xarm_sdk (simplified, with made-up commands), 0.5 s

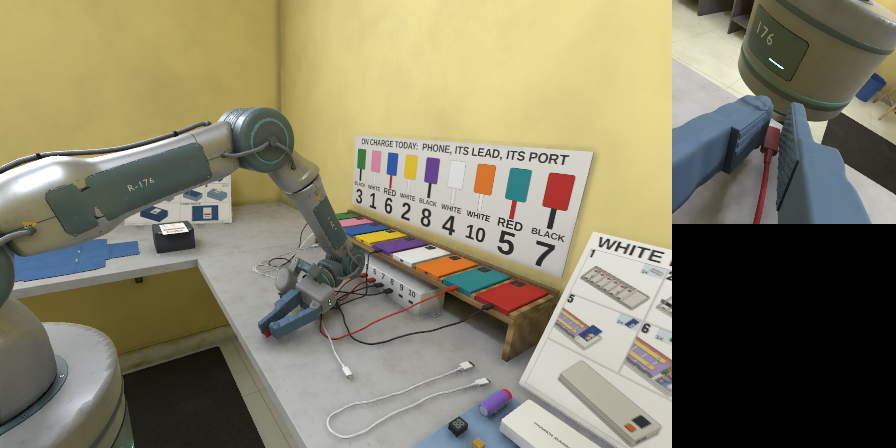R 375 196 34, -77 -55 -31, -61 79 12, 11. Base. Camera 378 -398 426, 21 94 -28, 98 -21 4
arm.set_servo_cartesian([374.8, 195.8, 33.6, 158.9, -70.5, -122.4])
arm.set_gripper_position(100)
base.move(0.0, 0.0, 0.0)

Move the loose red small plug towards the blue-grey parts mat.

arm.set_servo_cartesian([374.1, 177.1, 38.2, 158.6, -70.7, -112.5])
arm.set_gripper_position(72)
base.move(0.1, 0.0, 0.0)
